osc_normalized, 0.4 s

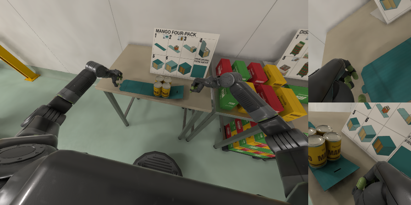R 554 -133 43, -17 33 -93, 89 46 0, 0, tips 30 51 85, 17 50 125, 6 44 78, -10 40 72, -24 39 71. L 561 372 18, 0 -9 -100, -100 1 0, 22, tips 17 -21 106, 17 -72 108, 7 -43 75, -10 -40 66, -21 -39 60. Base. Head 12 54. Camera 82 16 556, 55 12 -83, 20 -98 -1

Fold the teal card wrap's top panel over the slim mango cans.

[0.003, 0.054, -0.027, 0.050, 0.026, -0.098, 1.00, -0.003, -0.010, -0.002, 0.000, -0.024, -0.006, -0.004, -0.004, -0.009, 0.000, 0.000, 0.000, 0.005, 0.001, -0.022, 0.000, 0.000, 0.000, 0.000, 0.000, 0.000, 0.55, 0.000, 0.000, 0.000, 0.000, 0.000, 0.000, 0.000, 0.000, 0.000, 0.000, 0.000, 0.000, 0.000, 0.000, 0.000, 0.000, 0.000, 0.000, 0.000, 0.000]
